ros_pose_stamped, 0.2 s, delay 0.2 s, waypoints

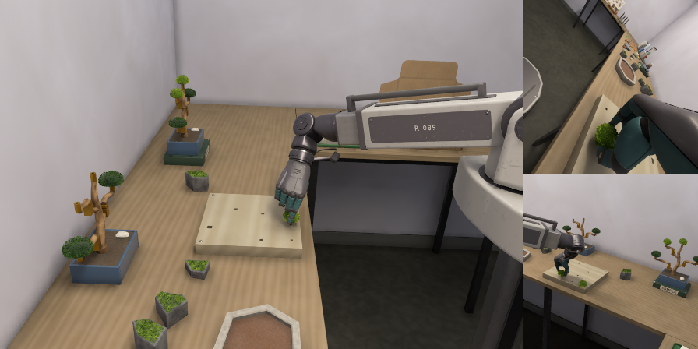R 461 -256 32, 16 -6 -98, 32 95 0, 15, tips 15 22 122, 15 71 123, 7 32 73, -8 28 66, -16 31 57. Base. Camera 687 753 622, -13 -90 -42, -99 13 3
pose: {position: {x: 0.4605, y: -0.2556, z: 0.0315}, orientation: {x: 0.163, y: 0.983, z: -0.015, w: 0.086}}
gripper: {position: 0.0148}
thumb: {thumb_x: 0.0152, thumb_y: 0.0218, thumb_z: 0.1220}
index: {index_x: 0.0149, index_y: 0.0714, index_z: 0.1229}
middle: {middle_x: 0.0069, middle_y: 0.0317, middle_z: 0.0725}
ring: {ring_x: -0.0077, ring_y: 0.0284, ring_z: 0.0661}
little: {little_x: -0.0162, little_y: 0.0307, little_z: 0.0574}
base: {forward: 0.0000, left: 0.0000, turn_left: 0.000}

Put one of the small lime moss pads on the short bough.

pose: {position: {x: 0.4810, y: -0.2475, z: 0.0707}, orientation: {x: 0.163, y: 0.983, z: -0.015, w: 0.081}}
gripper: {position: 0.0003}
thumb: {thumb_x: 0.0162, thumb_y: 0.0337, thumb_z: 0.1196}
index: {index_x: 0.0163, index_y: 0.0591, index_z: 0.1212}
middle: {middle_x: 0.0069, middle_y: 0.0320, middle_z: 0.0705}
ring: {ring_x: -0.0080, ring_y: 0.0279, ring_z: 0.0653}
little: {little_x: -0.0162, little_y: 0.0305, little_z: 0.0568}
base: {forward: 0.0000, left: 0.0001, turn_left: 0.000}
